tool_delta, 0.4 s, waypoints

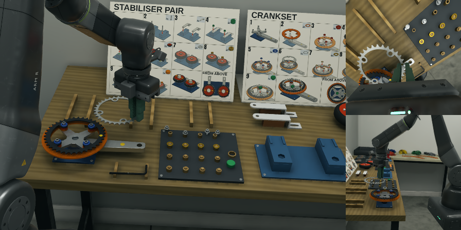R -61 631 896, 0 100 0, 82 0 -57, 10. Base. Camera 737, 3 57 82, 100 -5 0

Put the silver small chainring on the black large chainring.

R449465499500499466490 B500500500
